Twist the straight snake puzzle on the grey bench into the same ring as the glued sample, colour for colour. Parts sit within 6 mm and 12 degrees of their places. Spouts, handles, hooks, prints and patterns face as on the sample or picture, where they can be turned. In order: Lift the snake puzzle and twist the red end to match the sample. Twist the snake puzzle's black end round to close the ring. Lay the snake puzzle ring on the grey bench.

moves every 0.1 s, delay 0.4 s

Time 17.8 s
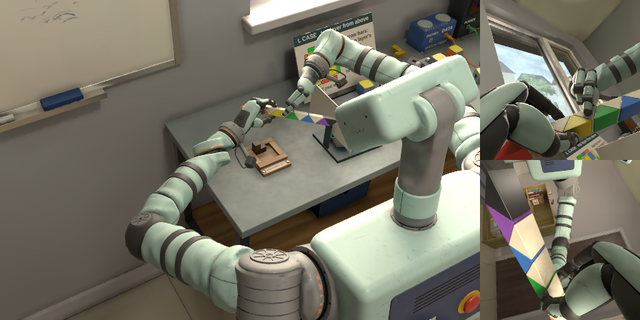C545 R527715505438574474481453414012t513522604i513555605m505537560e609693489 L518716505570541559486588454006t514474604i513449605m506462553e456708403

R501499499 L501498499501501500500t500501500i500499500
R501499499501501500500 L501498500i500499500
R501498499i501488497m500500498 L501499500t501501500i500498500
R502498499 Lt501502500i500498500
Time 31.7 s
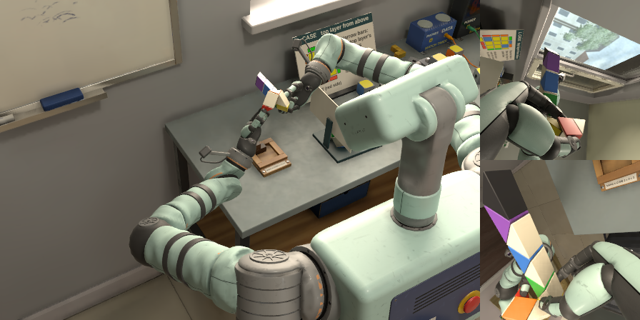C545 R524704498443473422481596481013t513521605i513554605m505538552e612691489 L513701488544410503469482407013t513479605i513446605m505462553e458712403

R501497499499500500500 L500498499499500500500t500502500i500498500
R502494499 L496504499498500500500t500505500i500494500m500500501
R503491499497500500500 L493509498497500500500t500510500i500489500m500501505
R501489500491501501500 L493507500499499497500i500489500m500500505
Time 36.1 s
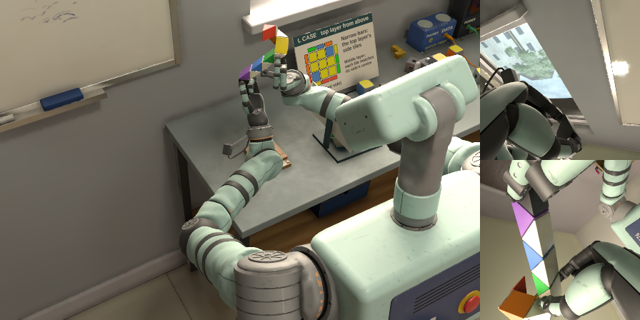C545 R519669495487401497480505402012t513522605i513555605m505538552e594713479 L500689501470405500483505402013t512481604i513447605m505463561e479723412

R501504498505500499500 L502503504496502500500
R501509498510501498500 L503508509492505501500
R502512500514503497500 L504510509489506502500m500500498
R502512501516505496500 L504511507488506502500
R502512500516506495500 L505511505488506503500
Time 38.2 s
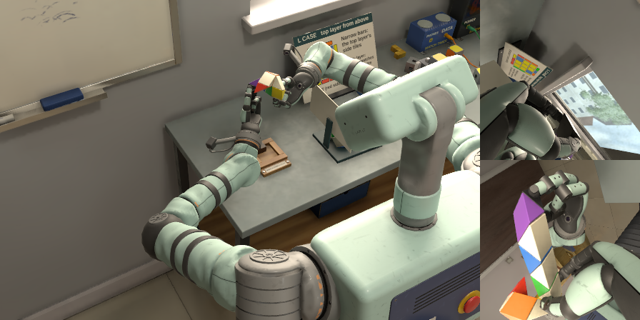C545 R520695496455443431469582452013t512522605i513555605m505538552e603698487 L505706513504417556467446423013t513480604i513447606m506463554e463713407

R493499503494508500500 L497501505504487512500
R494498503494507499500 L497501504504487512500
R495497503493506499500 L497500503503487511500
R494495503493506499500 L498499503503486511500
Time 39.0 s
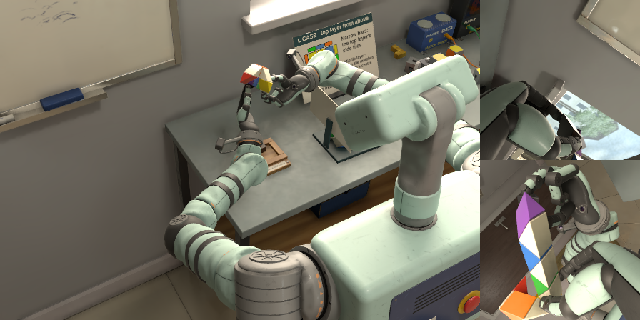C545 R513694501439435454460575447013t513522605i512555605m505538552e607705485 L502709518513414550519453414013t514480605i513447605m506463554e474720411

R496492502492505499500 L498495500503488513500
R496492502492505499500 L498495499502488513500
R497492502492504499500 L499496499502489513500
R498492501493503499500 L499496499502491511500
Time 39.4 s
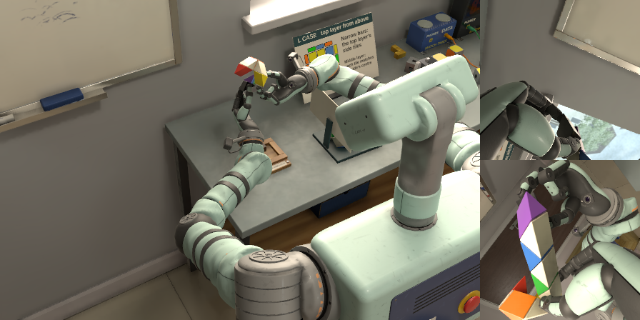C545 R511692504436431466456569443013t513522605i513555605m505538552e608708484 L502708519518415550541460418013t513480605i513447605m506462553e477721413

R499493500494502499500 L500496498502493508500
R504493497495497500500 L500495495502499505500
R508492494495491500500 L502495492502506504500
R509491492493489499500 L502495491504509504500
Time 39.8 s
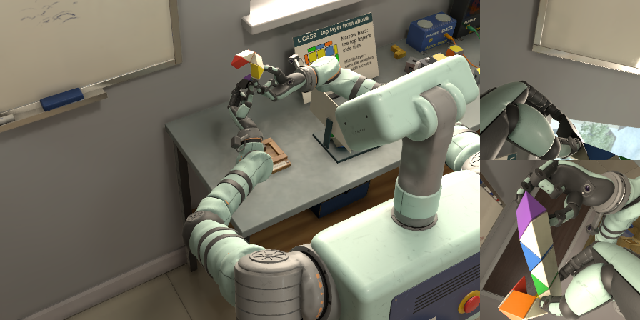C545 R510689506433429479453562438013t513522605i513555605m505538552e610710484 L501707520526418551561473425013t512480605i513447605m506462553e481721415

R509490492491488498500 L503494491506509505500
R509491493490487498500t499512497 L504494492507510505500
R509492493490487498500 L504494492507510505500
R509493492490487498500 L505495491507510505500
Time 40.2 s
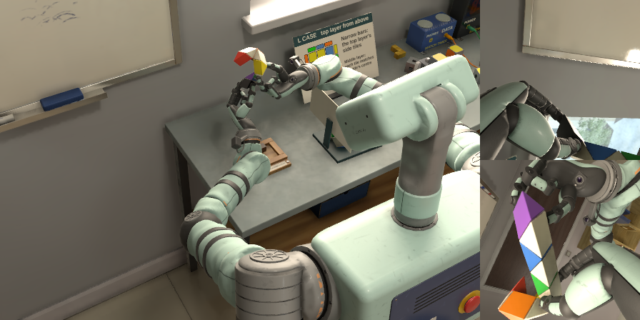C545 R512687505434428481460556427012t514522605i513555605m505538552e610709484 L502706517535419546560482422014t512481605i513447605m506462553e478720414

R508493492490487499500e492494502 L506494490506510504500
R507494491490487498500 L506495489506510504500
R507495491490487498500 L505495488506509505500
R506495491491487498500 L505494488506509505500
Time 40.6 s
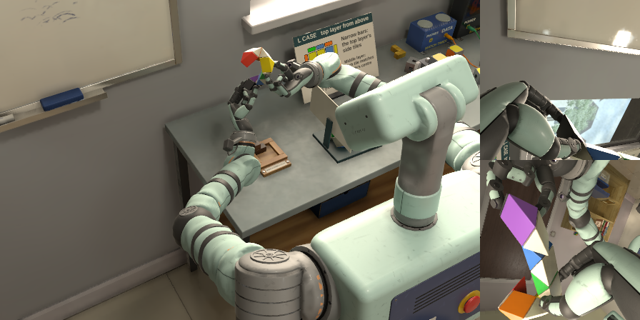C545 R516684502435427479478544413012t513522604i513555605m505538552e609707484 L505704514547418532549495413014t511481605i513447605m506462553e476717415

R506494491491487497500 L506494489506509504500t502486496i502512496
R506494491491486497500 L506494489506509505500
R505495492491487498500 L506494490506509505500
R504495493493489498500 L505495491505508504500
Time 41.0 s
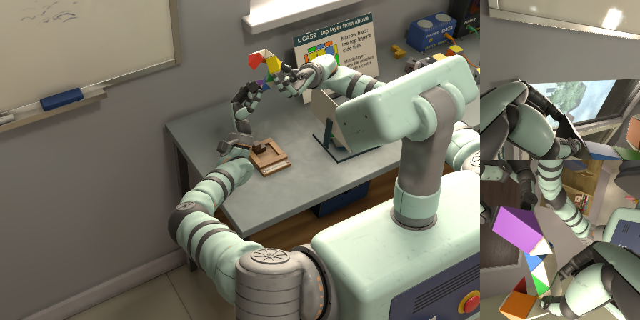C545 R519682499437426478498530405012t512522604i512556605m505538552e606706485 L508702509556419517536505407014t511481605i513447605m506462553e474714415

R503495494495491499500 L504495493503506503500
R502496496497495500500 L502496495502504502500
hold
hold
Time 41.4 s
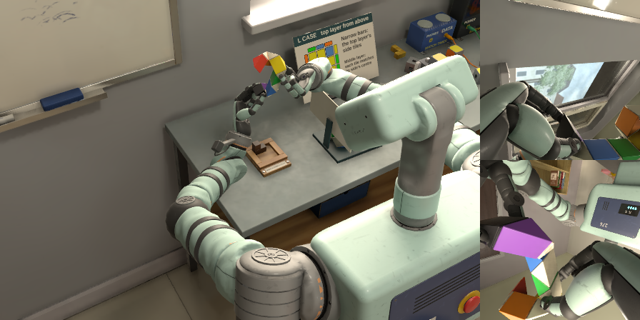C545 R522681496438425476517517403012t512522604i513556605m505538552e603706484 L510701505563422503523515404014t512481604i513447605m506462553e473711417

hold
R500500499503504502500 L499500499500496499500
R499502500507508504500 L498501500499492499500
R500502502509510506500 L499502502499491499500
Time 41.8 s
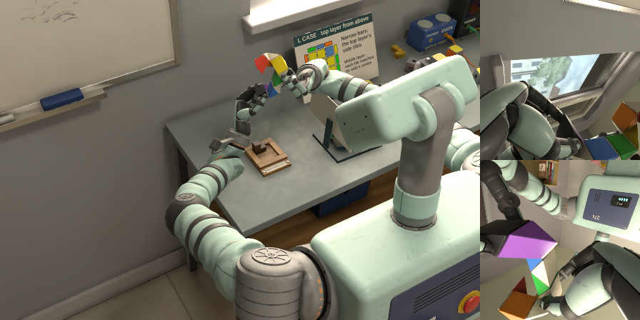C545 R522681496439425475522514403012t513522604i513556605m505538552e602706484 L511700504564423500519517403013t512480604i513447605m506462553e473711417

R500503504510510507500 L499503503500491498500
R500504505511510507500 L498502505500490499500
R500503505511510507500 L497501505499490500500
R499501505511511508500 L497499504499491499500e507501503
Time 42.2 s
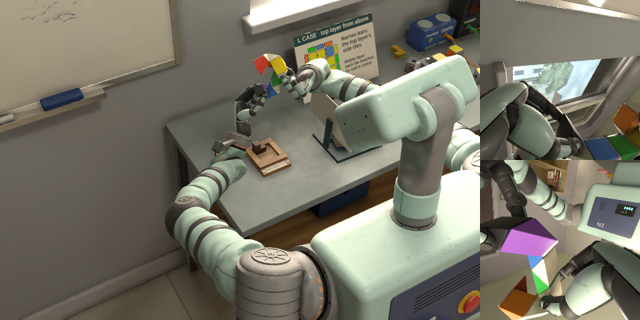C545 R522682496440424475514521403012t514522604i512556605m505538552e603706484 L510701505563423505527515405013t513480604i513447605m506462553e473712416

R498499504510511508500 L497497503500491499500
R498498503510511508500 L496496502500490500500
R497498503510511508500 L496496502499490499500
R497498503510511508500 L496495502499490499500
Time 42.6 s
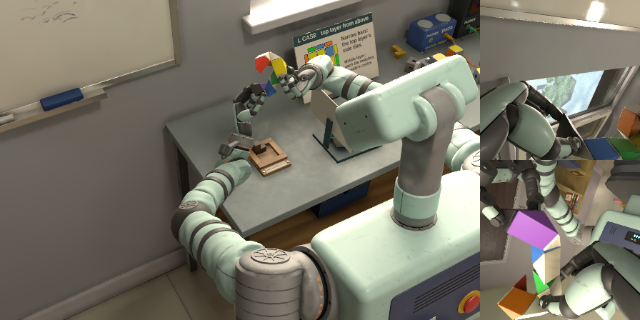C545 R522684500446421471493539408012t514522605i512556605m505538552e603706484 L509703508560422516542514410013t513479604i513446605m506462553e476715416

R497498503509511508500 L496495501499490499500
R497498502509510509500 L497496500499490499500
R496498502509510509500t498511497i503487496 L498496499499489499500
R496498502508511509500 L498496499498488498500
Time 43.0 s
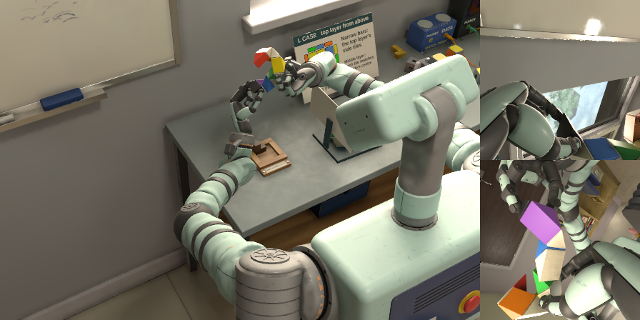C545 R520684502451420467472551418012t514522605i512556605m505538552e604706484 L507702510557422525555513418013t513479604i513446605m506462553e477717415

R496498502507511509500 L498496498498489497500
R496498501506510508500 L498496498498491497500
R497498501505507506500 L499497498499493499500
R501500500507504501500 L499499498499497503500
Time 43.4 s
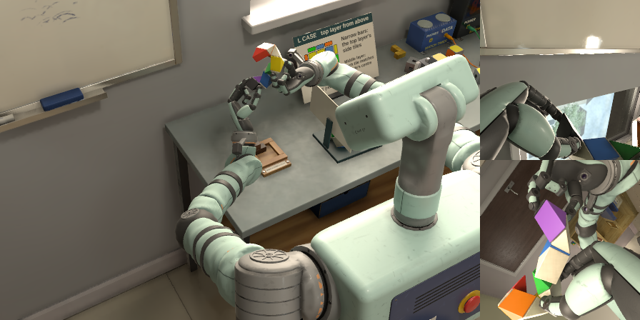C545 R519683504456418464453555432012t513522604i514555605m505538552e604708484 L506701511550421536568510428013t513479604i513446605m506462553e478720414

R505502500510502496500 L498502497498501507500
R506504500513501494500 L498503496497501509500
R506506500515502494500 L498503496497500510500
R506507500515503494500 L498503497497500510500
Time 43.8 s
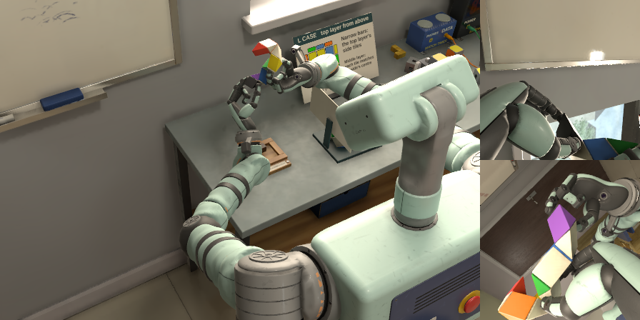C545 R518684505459418460441557443012t512522604i514555605m505538552e605709483 L505700512546422543575508435013t512480604i513446605m506462553e479722413

R506507501516503494500 L498503497497499510500
R505508501516504494500 L498503498497499511500
R504508501516504495500 L496503498497499511500
R503508502516504495500t501510497i501487496 L496503499497498511500
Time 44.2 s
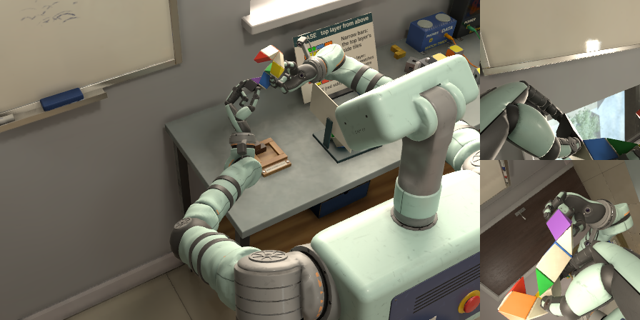C545 R520687505452430447445571456012t512523604i514556605m505538552e608705485 L505702511555431546574515434013t512480604i513446605m506462553e475721411

R503509503516504495500 L496503499498497511500
R502509504516504495500 L496503500498497511500e493492501
R501509504516504495500 L496503501498497511500
R501509505516504495500 L495502501498496511500
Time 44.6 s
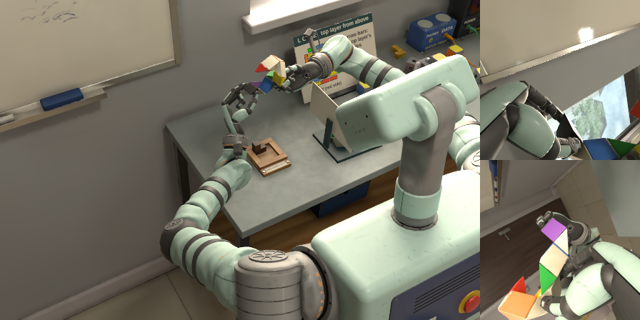C545 R522693507442451435450585481012t513523604i514556605m505538552e613700487 L504705511566445551572525435013t512480604i513446605m506462553e469719408

R501509506515505496500 L495501501499495512500
R500509507515505496500 L495501502499495512500
R499509507515505496500 L495502502498495511500
R499508506513505497500 L496501502499496509500
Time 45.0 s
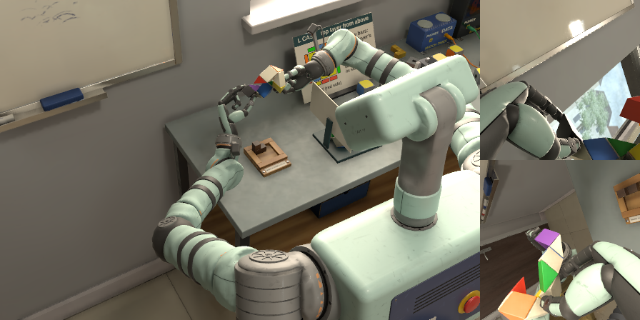C545 R522699509435473429457590505012t513523604i514556605m505538552e617697488 L502708512571458556570535438013t512480604i513446605m506462553e466717408

R499505504510504498500 L497500501500497508500
R500503500502501496500 L499497499504498508500
R501501497494499495500 L500495497508499509500
R501501495491497494500 L502496494509500512500
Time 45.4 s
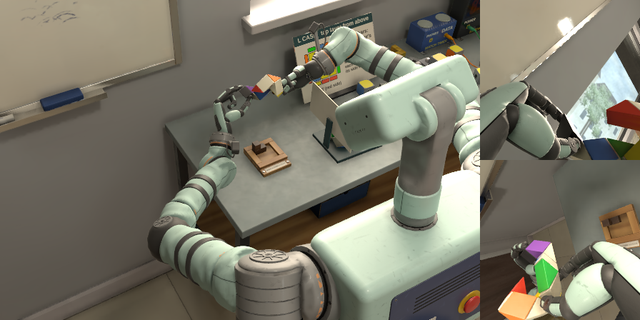C545 R522704513429492430463588528012t513523604i514556605m505538552e619695488 L500709514573471562568546442013t512480604i513446605m506462553e465716407

R502502493491497494500t503511498 L503496491510499514500
R502502491491497493500 L503497489511499515500
R502501491492497493500t506512498 L504497489511499515500
R502501491493498493500 L505497489510499515500
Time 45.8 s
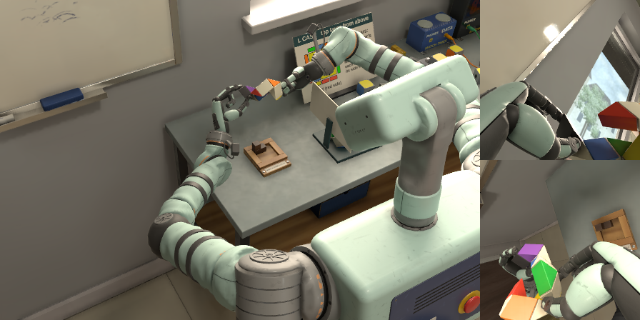C545 R522706513428494431468591525012t511522604i514556605m505538552e619694488 L500709514575475562562558448013t513480604i513446605m506462553e465715408

R502502491494499493500 L505498489510499515500
R502502491495499492500 L504498489511500515500
R501502491495499492500 L504498489512500515500
R501502492494500492500 L504499489512500514500
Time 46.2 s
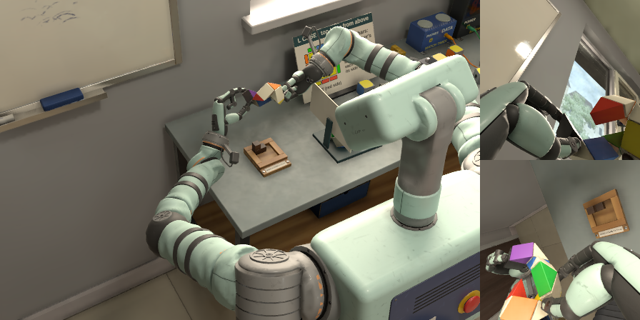C545 R523707510431492428476596512013t511522604i514555605m505538552e616693489 L501709510578483560547578460013t513480604i513446605m506462553e464714408

R500502493494500492500 L504499490512501514500
R500501493495500492500 L505498491512501514500
R500501493495500492500 L505499491511501513500
R500501494496500493500t504513497i500489497 L504499491510501511500
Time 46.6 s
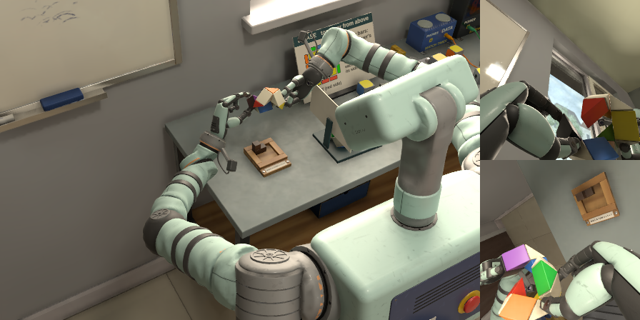C545 R523709507431493428488599503013t512522604i514555605m505538552e615691489 L503709506581492559528593475013t512480604i513446605m506462553e463712408

R500501495497500494500 L503499493508501509500
R500500496 L501498496504501505500
hold
hold
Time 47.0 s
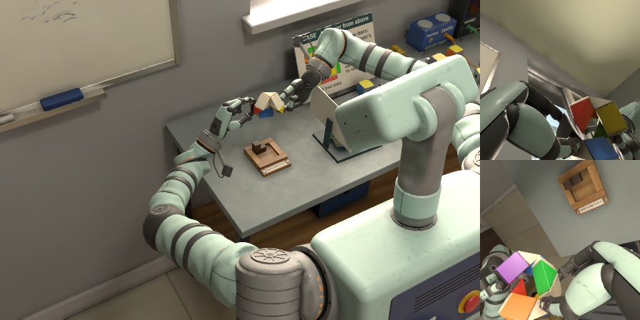C545 R523711505429496429501600494013t513521605i513555605m505538552e613689489 L505710502583499556506600494013t513480604i513446605m506462553e463710410

hold
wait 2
L500497498
hold
hold
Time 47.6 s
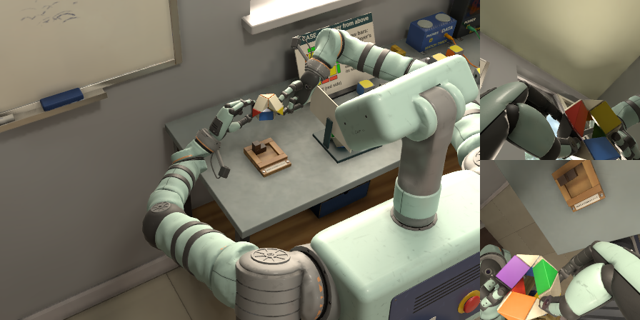C545 R523711504429497429503600492013t513521605i513555605m505538552e612689489 L506710501583501556501600497013t513480604i513446605m506462553e463709410

L501498498t501490498i502510497
L501498498499499499500t500497499i500503499
R502498499 L501498498t500501500i500499500
L501498498499499499500t500501500i500498500e501498502
L501499499499499499500t500501500i500498500
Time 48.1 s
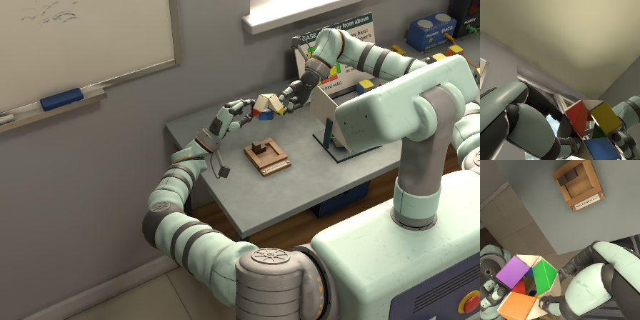C545 R523711504429497429503600492013t513521605i513555605m505538552e612689489 L506710501583501556501600497013t513480604i513447605m506462553e463709410

R502499498 L500498498499500499500t500501500i500497500
R504499499501500500500 L496499494500500500500t500504500i500493500m500500501
R504500500502501501500t501512497 L491499490501500501500t500511500i500487500m500501505
R503506501506501502500 L488498486502501501500t500512500i500488500
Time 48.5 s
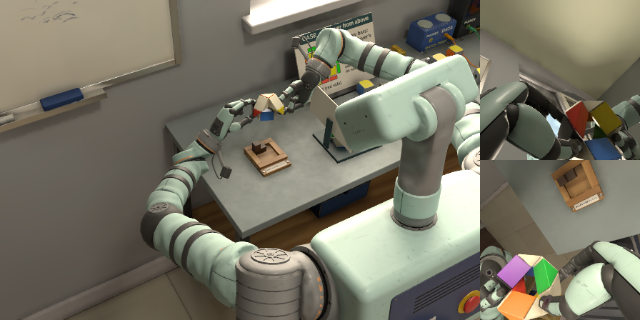C545 R523711504429497429503600492013t514522605i512555605m505538552e613689489 L506710501582500557503600495017t513483604i513445605m506462553e462709409

R501512502511501502500 L489497484503501501500t500507500m500500505
R497519500515501501500t499512497i502488497 L493496487504500500500t500499500m500500505
R494524498517501501500 L497495490504500500500
R493526496518500502500 L500495492503500500500m500501503
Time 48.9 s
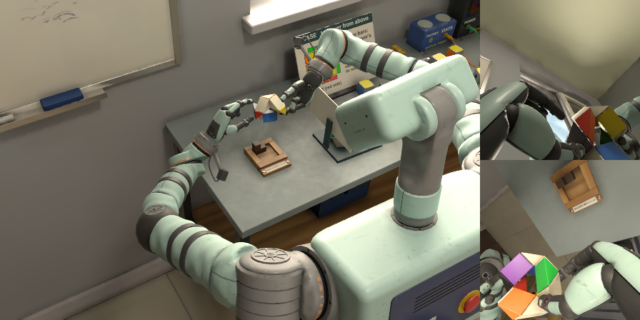C545 R524712505429498430502600495012t515522605i512555605m505538552e614689489 L503710498582500557502600496029t513490605i513435606m506463556e460708408

R493526494518500502500 L501496493
R493526492518500502500 L501496493502499500500
R492526491518499502500 L501495494
R490527487518498503500 L501496495502500500500
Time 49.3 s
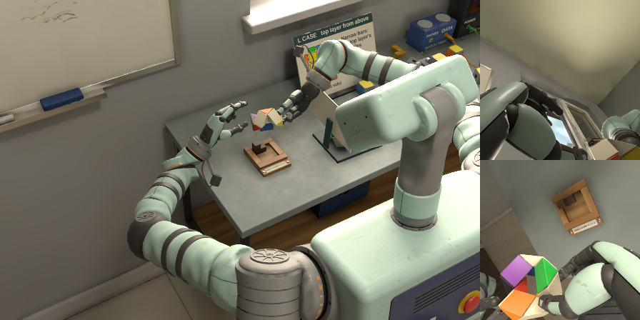C545 R523722505428513432500598518012t515522605i512556605m505538552e617692489 L500709494582498557502600501033t513492605i513430605m506463561e457708404

R487528483518498504500t499511497i502487496 L501496495502500500500
R486527482517498504500 L501496495502499501500
R487527481517497505500 L501497496
R489528481517497506500 L501497496501500500500
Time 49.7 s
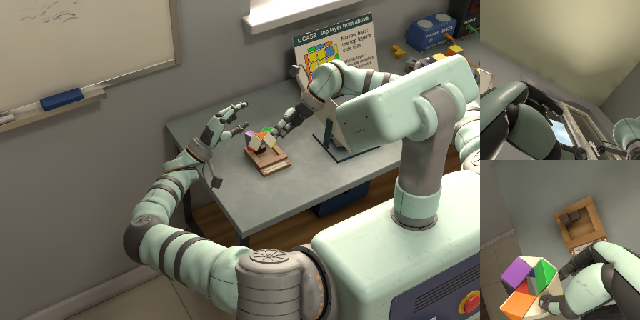C545 R519736502428529436496589545012t514522605i513556605m505538552e619697487 L501708491582497557502600503032t513492605i513430605m506464562e455709402

R492528483516497507500 L501497496502500500500
R498525489513498506500
R504520496510499505500 L502498498
R504511498506500503500
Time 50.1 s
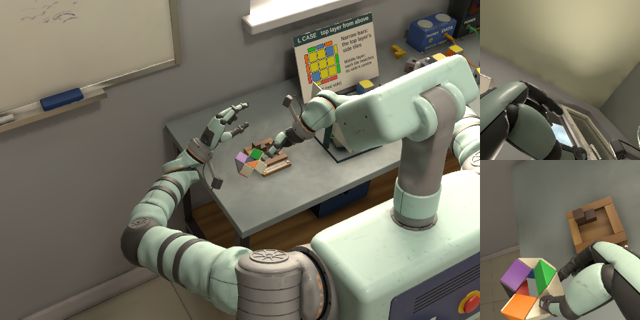C545 R512751494428541444487571569013t513522604i513555605m505538552e619706485 L501707490581496558501600506032t513492605i513430605m506464562e454709400

hold
hold
hold
hold
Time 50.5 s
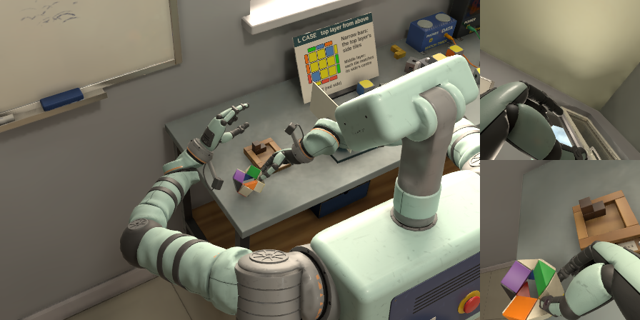C545 R512760491427544448480559578013t513522604i513555605m505538552e621712482 L501707489581495558501600507032t513492605i513430605m506464562e454709400

hold
R501498500 L501499499
hold
hold
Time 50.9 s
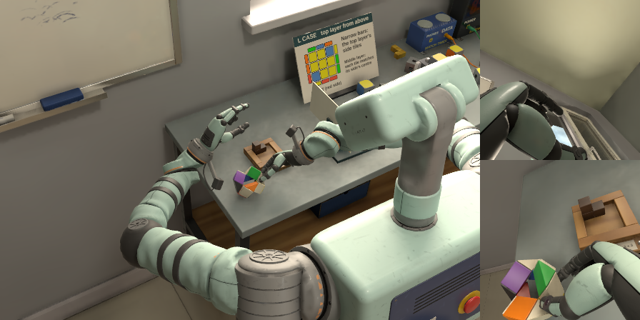C545 R512760491426544449481558579013t513522604i513555605m505538552e621713482 L501707489581495558501600507032t513492605i513430605m506464562e454709400

hold
R500506499499500503500
R501513499498500506500
R501514499498500507500
R501512499499500506500
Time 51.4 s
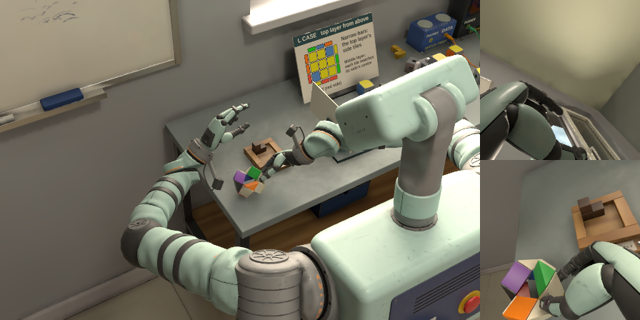C545 R512760492426544449481559579013t513522604i513555605m505538552e621713482 L501707489581495558501600507032t513492605i513430605m506464562e454709400

R501508499499500504500
R500504499
hold
R501499499
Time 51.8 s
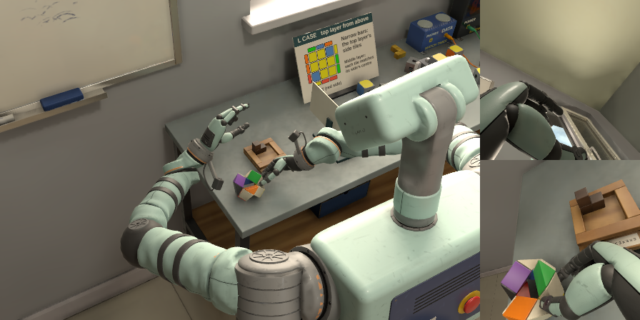C545 R512766492423537448476559577013t513522604i513555605m505538552e622718479 L501707489581495558501600507032t513492605i513430605m506464562e454709400

R501499499
hold
Rt500510498i502491498
Rt500503499i501497499
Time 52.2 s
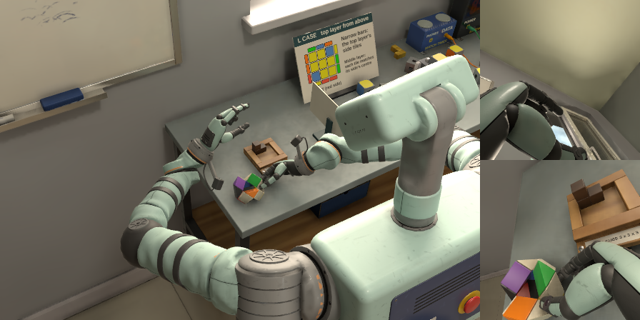C545 R512768492422535447474559577013t513521604i513555605m505538552e622719478 L501707489581495558501600507032t513492605i513430605m506464562e454709400

Rt500499500i500501500
Rt500499500i499501500
Rt500499500i500502500
Rt500498500i500503500
Rt500495500i500506500m500500502
Rt500495500i500506500m500499505
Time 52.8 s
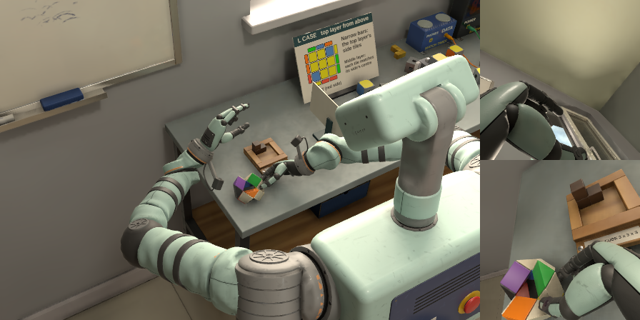C545 R512768492422535447474559577016t513519605i513557605m505538552e622720478 L501707489581495558501600507032t513492605i513430605m506464562e454709400

Rt500497500m500500505
Ri500503500m500500505
Rm500500505
Rm500499504
Ri500503500
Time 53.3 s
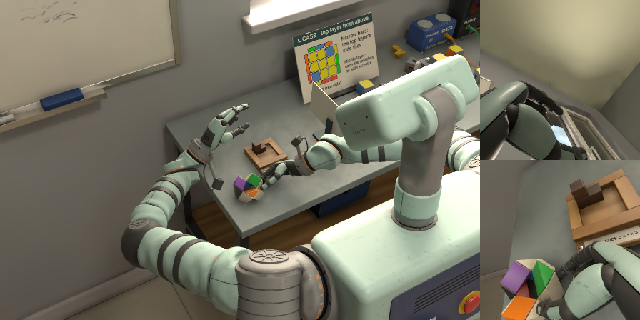C545 R512768492422535447474559577022t513515605i513562605m505537556e622720478 L501707489581495558501600507032t513492605i513430605m506464562e454709400

hold
Rm500500501
R504496501
R507493504
R510489506
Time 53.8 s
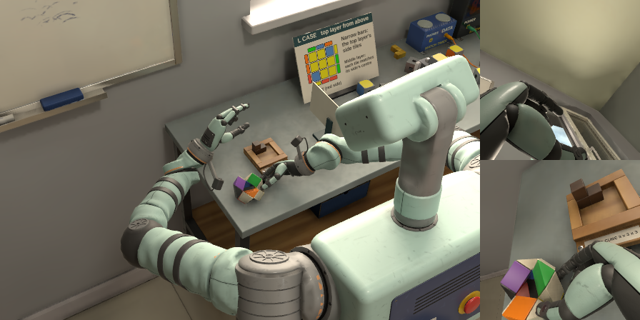C545 R512768492422535447474559577023t513514605i513563605m505536562e622720478 L501707489581495558501600507032t513492605i513430605m506464562e454709400

R513483507i500499500
R513472506
R510462505500499500500
R506456503
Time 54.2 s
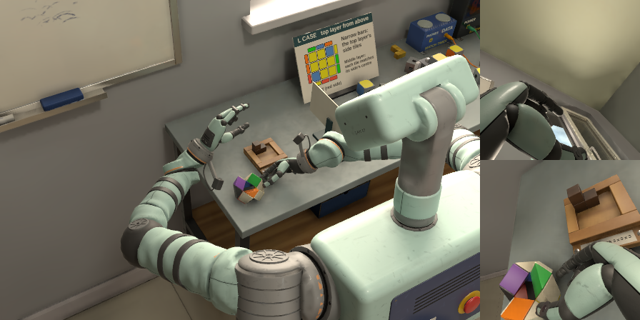C545 R515766494422535448474559577024t513514605i513565605m505536562e624718479 L501707490581495558501600507032t513492605i513430605m506464562e454709400

R503453501500499500500
R500458499
R499468499500499500500
R500482499
